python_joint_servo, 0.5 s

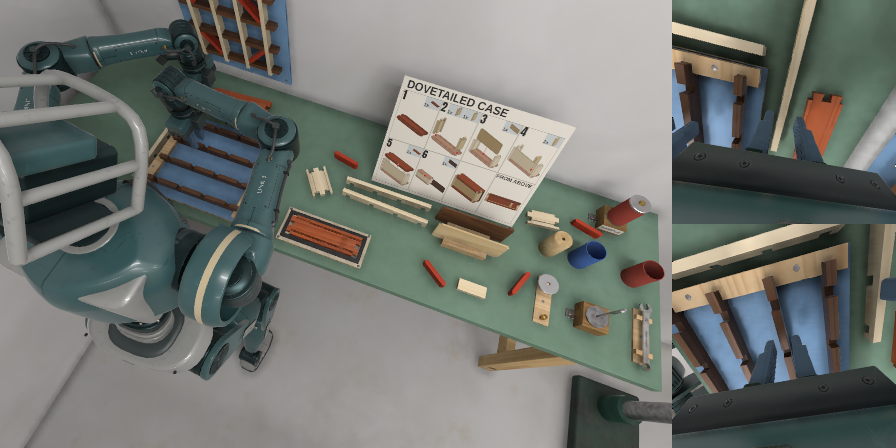R joints 92 -5 -91 78 -88 88 -7, 412 116 936, 0 2 -100, 100 0 0, 22. L joints 96 29 -99 76 -83 86 -44, 551 160 941, 0 0 -100, 100 0 0, 28. Torso joints 365. Base. Camera -62 -432 1783, 40 10 -91, 35 -94 6
right.servo_j([1.602, -0.086, -1.595, 1.368, -1.532, 1.536, -0.119])
right.gripper.move(0.022)
left.servo_j([1.680, 0.503, -1.720, 1.319, -1.453, 1.505, -0.768])
left.gripper.move(0.028)
torso.move(0.365)
base.move(0.000, 0.000, 0.000)

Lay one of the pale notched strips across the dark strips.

right.servo_j([1.650, 0.295, -1.581, 1.677, -1.490, 1.561, -0.190])
right.gripper.move(0.028)
left.servo_j([1.658, 0.461, -1.725, 1.305, -1.464, 1.482, -0.740])
